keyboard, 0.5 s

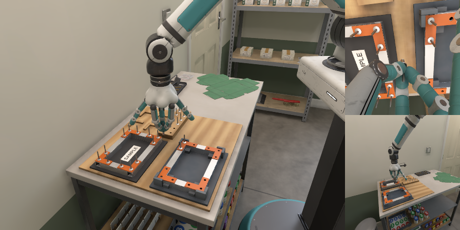R -42 438 695, 0 100 1, 10 1 -99, 0, tips 0 -6 146, 99 -32 141, 5 7 148, -5 6 148, -98 -32 141. Base. Camera 560, -1 50 87, 100 3 0

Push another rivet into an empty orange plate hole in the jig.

> d8 f18 s94 little 4 1 2
